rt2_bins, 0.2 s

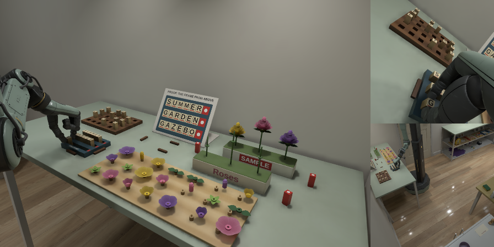R 126 358 43, 4 2 -100, 78 63 4, 5, tips 19 39 149, 21 73 151, 9 54 76, -14 52 67. Camera 351 -544 445, 22 90 -38, 97 -23 3

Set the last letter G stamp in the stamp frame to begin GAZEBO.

0 128 128 132 128 128 128 236 128 124 128 127 131 128 128 128 128 128 128 128
